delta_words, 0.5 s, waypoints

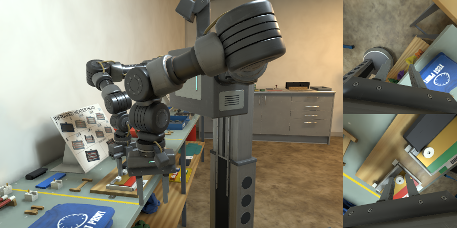R -201 406 918, 0 100 0, 74 0 67, 29. L -53 316 545, 0 100 0, -99 0 -12, 48. Base. Camera 461, 0 18 98, 100 2 0

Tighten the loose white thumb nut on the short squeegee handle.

R up 1 ccw 62 L right 0 B500500500
